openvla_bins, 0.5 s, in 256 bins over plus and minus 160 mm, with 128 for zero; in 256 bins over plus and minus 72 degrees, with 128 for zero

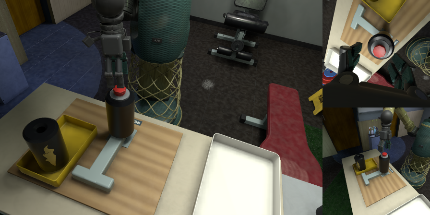R -140 -98 717, 0 80 59, 0 -59 80, 81. Camera 778, 9 -70 -71

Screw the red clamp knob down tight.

125 120 130 100 138 114 227
